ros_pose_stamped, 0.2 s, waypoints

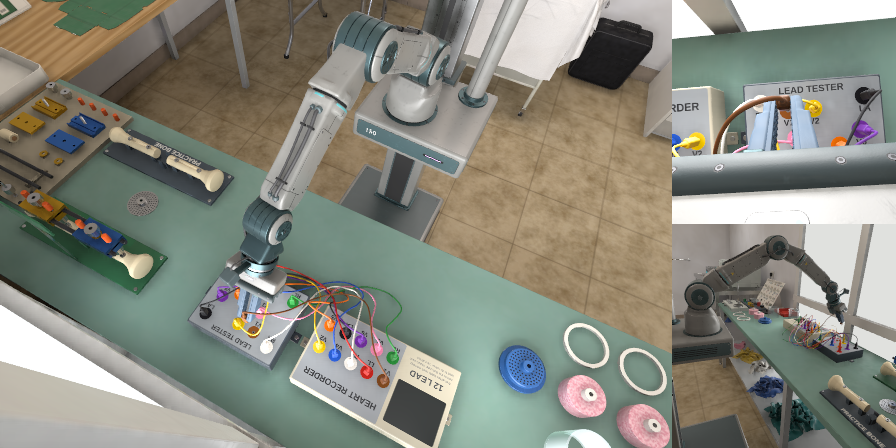R 810 -41 181, 54 3 -84, 4 -100 0, 12. Base. Camera 951 207 958, -46 -21 -86, -49 87 5
pose: {position: {x: 0.8098, y: -0.0410, z: 0.1811}, orientation: {x: -0.960, y: -0.021, z: -0.279, w: 0.007}}
gripper: {position: 0.0119}
base: {forward: 0.0000, left: 0.0000, turn_left: 0.000}

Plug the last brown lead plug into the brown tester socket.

pose: {position: {x: 0.8194, y: -0.0413, z: 0.1774}, orientation: {x: -0.960, y: -0.021, z: -0.279, w: 0.008}}
gripper: {position: 0.0000}
